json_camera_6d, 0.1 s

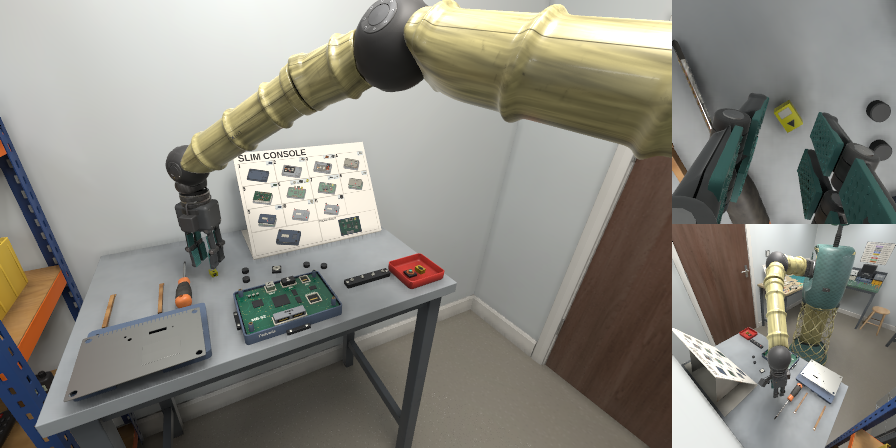R -319 81 765, -1 90 45, 98 9 -16, 35. Base. Camera 472, 1 -90 -44
{"arm": {"position": [-0.319, 0.081, 0.765], "rotation": [0.179, -0.438, 0.881, 0.984, 0.085, -0.158], "gripper": 0.035}, "base": [0.000, 0.000, 0.000]}

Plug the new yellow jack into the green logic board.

{"arm": {"position": [-0.321, 0.086, 0.767], "rotation": [0.620, -0.345, 0.705, 0.785, 0.278, -0.554], "gripper": 0.035}, "base": [0.000, 0.000, 0.000]}
